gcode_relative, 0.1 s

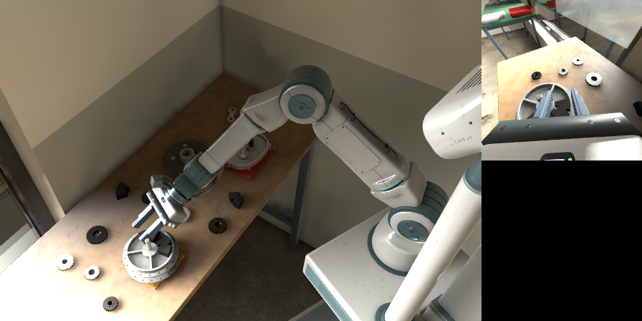R 443 539 101, 2 82 -57, 100 -1 1, 36. Camera -252 662 1150, 55 -34 -76, -53 -85 0

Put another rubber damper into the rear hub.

G91 G1 X8.4 Y-1.2 Z13.6 A0.0 B0.0 C-2.0 S36.0
